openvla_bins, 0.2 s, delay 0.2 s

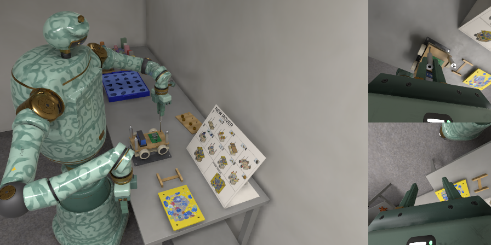R -203 272 934, -5 80 60, -13 -60 79, 62. L -120 -52 1394, -7 81 59, 62 50 -61, 15. Base. Camera 1008, 6 -80 -59

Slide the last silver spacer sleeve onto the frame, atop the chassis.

128 128 128 128 128 128 144 127 140 137 128 128 128 0 128 128 128
